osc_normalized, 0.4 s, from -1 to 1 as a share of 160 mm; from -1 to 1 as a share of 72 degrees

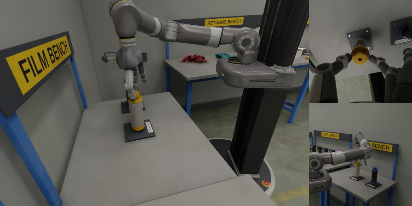R 578 319 197, -1 0 -100, 3 -100 0, 46, tips 0 -36 176, 30 116 164, 0 33 178, -30 117 164. Base. Camera 428 913 462, 10 -88 -47, -99 -9 -5

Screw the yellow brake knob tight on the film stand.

[0.005, 0.002, -0.003, 0.001, -0.005, 0.619, 0.40, 0.000, 0.000, 0.000, 0.000, 0.017, -0.015, 0.000, 0.000, 0.000, 0.000, 0.023, -0.020, 0.000, 0.000, 0.000]
